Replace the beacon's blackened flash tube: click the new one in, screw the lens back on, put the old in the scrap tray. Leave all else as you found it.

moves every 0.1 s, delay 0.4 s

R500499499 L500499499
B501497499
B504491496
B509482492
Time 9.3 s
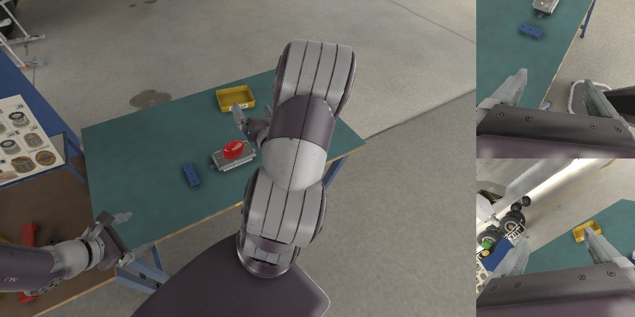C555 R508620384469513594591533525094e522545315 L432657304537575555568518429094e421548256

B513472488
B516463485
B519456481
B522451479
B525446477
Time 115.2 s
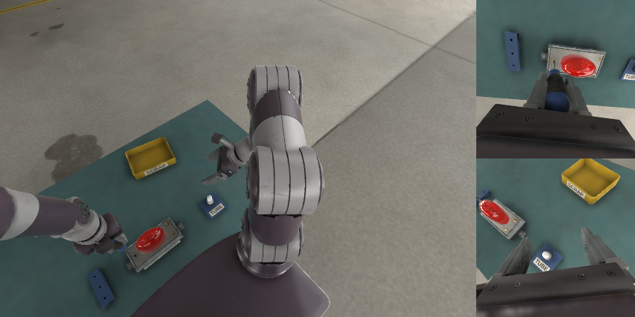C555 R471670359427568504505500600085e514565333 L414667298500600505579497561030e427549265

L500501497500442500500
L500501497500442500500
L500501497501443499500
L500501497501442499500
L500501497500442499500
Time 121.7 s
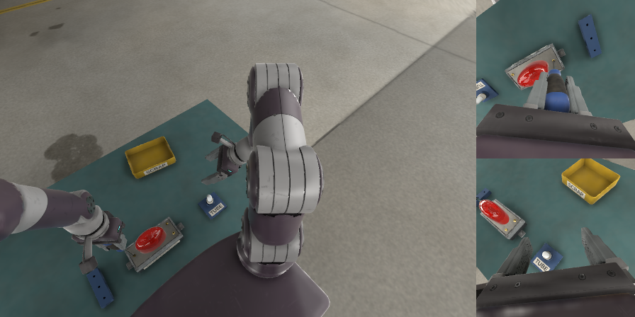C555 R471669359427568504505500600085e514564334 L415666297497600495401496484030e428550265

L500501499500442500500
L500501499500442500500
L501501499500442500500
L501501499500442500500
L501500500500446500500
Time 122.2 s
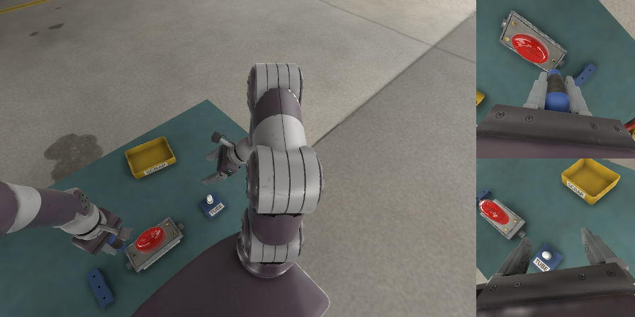C555 R471669359427568504505500600085e514564334 L415666297503600496469497405030e427550265

L500498499500466500500
L500495499500491500500
L501495498500522500500
L501497497500546500500
L500499497499555500500
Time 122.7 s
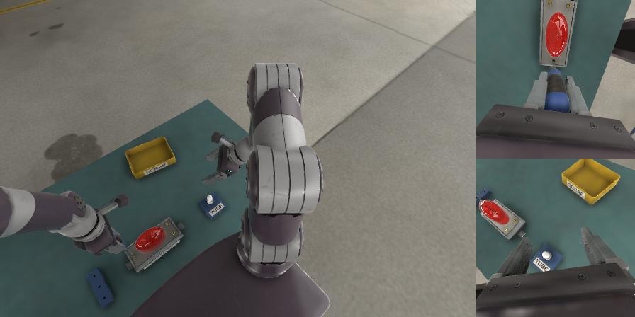C555 R471669359427568504505500600085e514564334 L416666298505600500564497423030e426550264

L500499497499557500500
L500499497500557500500
L499499497500557500500
L499499497500557500500
L499499497500557500500
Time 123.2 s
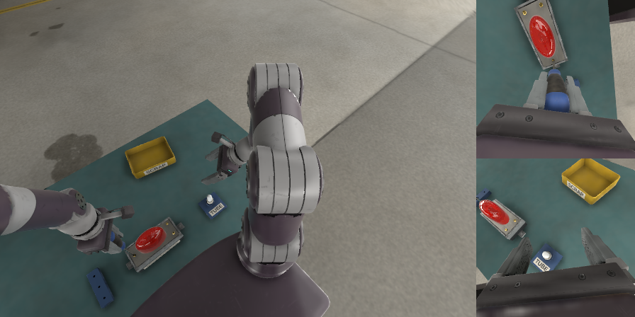C555 R471669359427568504505500600085e514564334 L416665297504600497506497400030e427549264

L499499497500557501500
L499499498500557501500
L498499499499557500500
L498499499499556500500
L499499499500557500500
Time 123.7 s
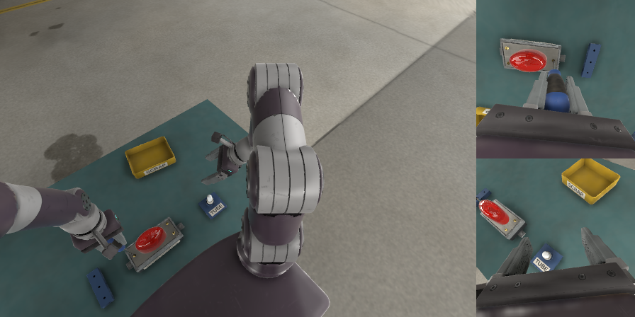C555 R471669359427568504505500600085e514564333 L415665296499600495414497449030e428549264

L499499500500557500500
L499499500500557500500
L499499500500557500500
L499499501500557500500
L500499501500556500500
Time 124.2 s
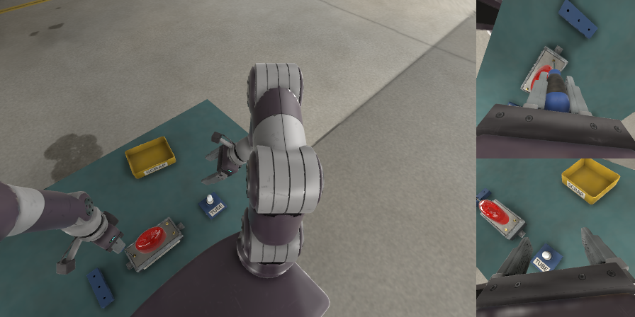C555 R471669359427568504505500600085e514564333 L414665296495600498415497553030e429548264

L501499500500557500500
L501499500501557500500
L501499500501557500500
L501500499500553500500
L501503499500533500500
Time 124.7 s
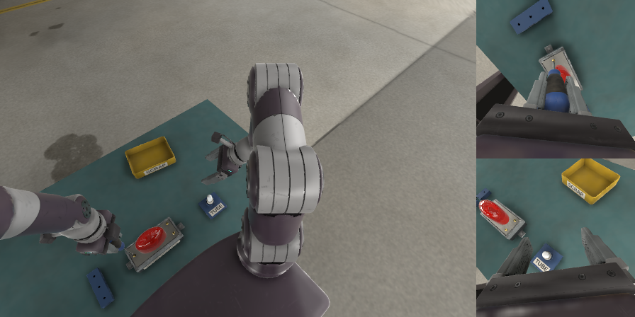C555 R471669359427568504505500600085e514564333 L414665297496600503507497600030e428548263

L500505499500512500500
hold
hold
hold
L500500498501477500500
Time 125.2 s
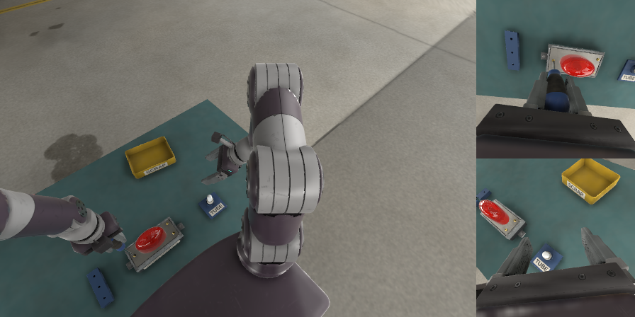C555 R471669359427568504505500600085e514564334 L414666298500600505579497562030e427548263

L500500497501454500500
L500500497500446500500
L500500498500445499500
L500500498500445499500
L500500497500446499500
L500500497501446499500
